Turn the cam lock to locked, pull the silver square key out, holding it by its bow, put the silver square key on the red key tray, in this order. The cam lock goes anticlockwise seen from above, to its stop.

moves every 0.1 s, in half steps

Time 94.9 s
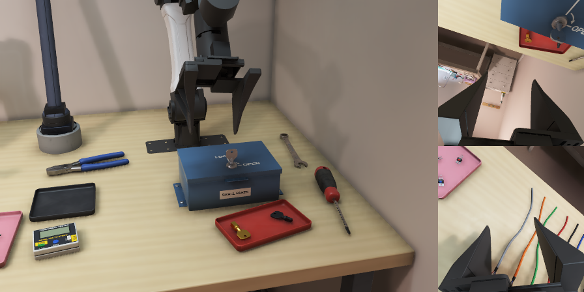C526 R346594415524569432448450431075 L497582431508576435597508521075

hold
L501500504506508493500
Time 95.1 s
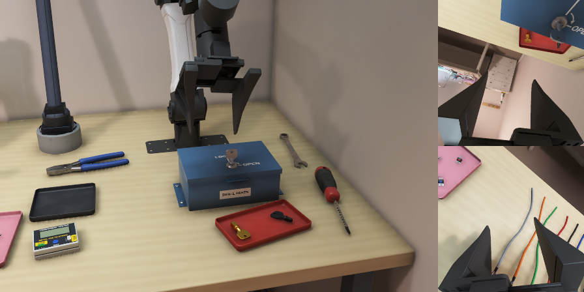C526 R346594414524569432448450431075 L497582431508576435597508521075

L504502509515522483500
L508504514524538475500
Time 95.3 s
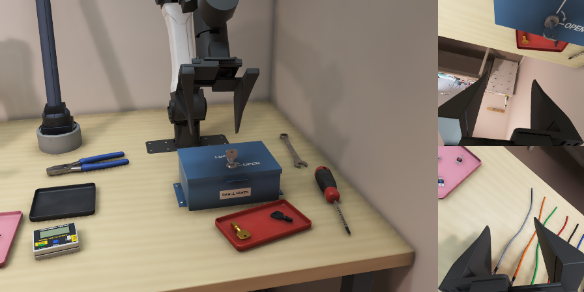C526 R346594414524569432448450431075 L498583432507579440599500512075

L512506519532552468497
L513508523536562466500
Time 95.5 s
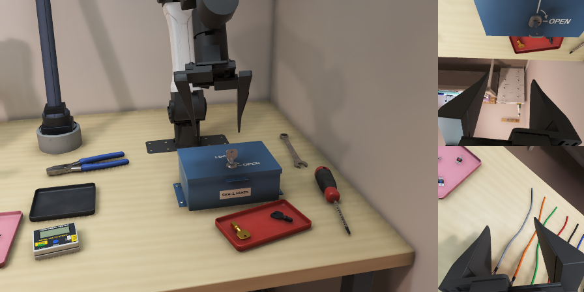C526 R346594414524569432448450431075 L499584434506585448599489493072

L513508523536568466488
L513510523536570471500
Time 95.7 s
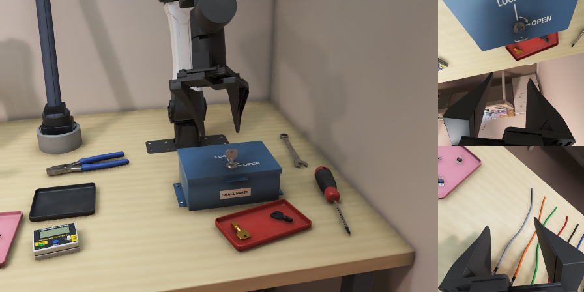C526 R346594414524569432448450431075 L500585436504591458593481468060

L513510523537570474487
L513510523537572479500
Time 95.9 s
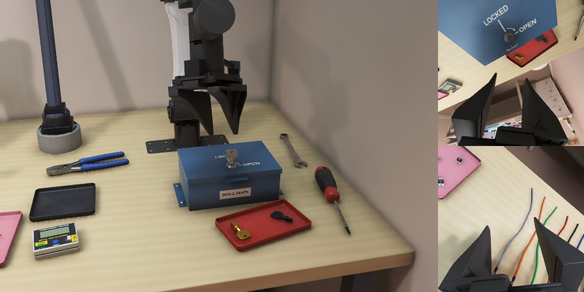C526 R346594414524569432448450431075 L501585438503594466584479450047

L513510523534574484490
L513510523533576487500
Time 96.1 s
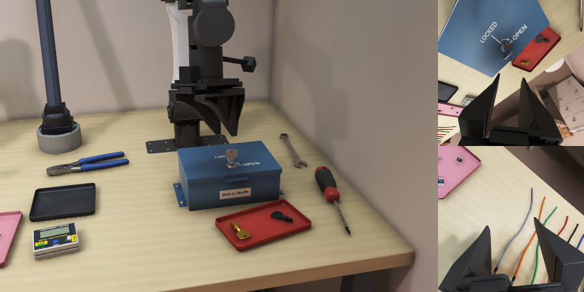C526 R346594414524569432448450431075 L503587441501598480562483424037

L512512523533574491500
L513510521530566494500
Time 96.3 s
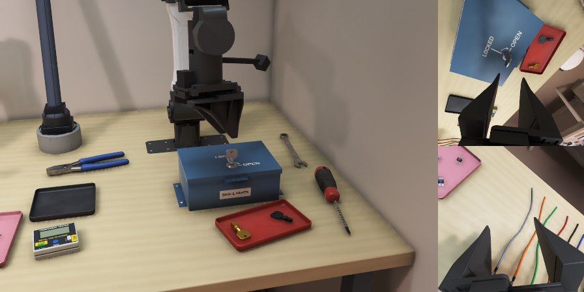C526 R346594414524569432448450431075 L504588444500600491541491409037

L509508516525554498500
L506504509515534500500
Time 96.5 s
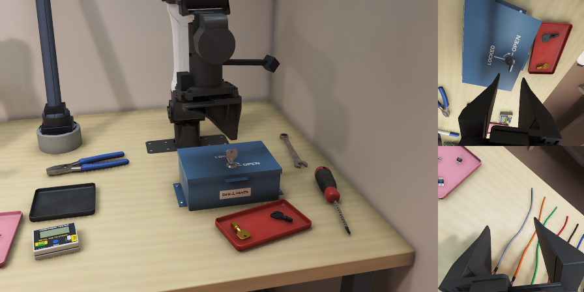C526 R346594414524569432448450431075 L505589445500600499525499403037

L503502503506516500500
hold
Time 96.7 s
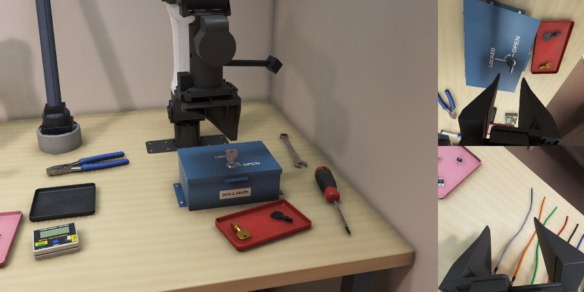C526 R346594414524569432448450431075 L505589445500600500521500402037

hold
L504502500500500500494
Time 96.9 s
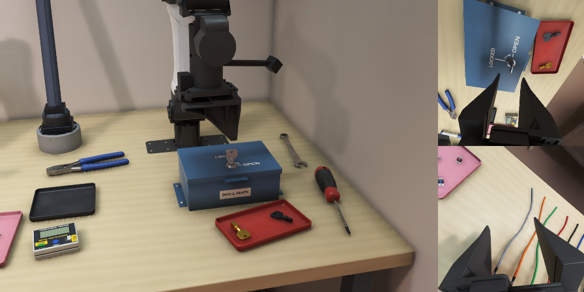C526 R346594414524569432448450431075 L505589445500600500521500402037

L504514499504502499500
L503528497506504498494
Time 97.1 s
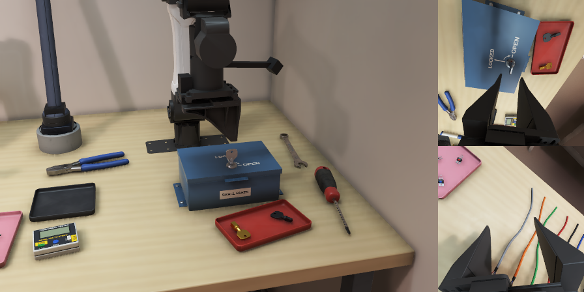C526 R346594414524569432448450431075 L505590445500600501521501402026

L503540497507506497500
L501542497506506498494
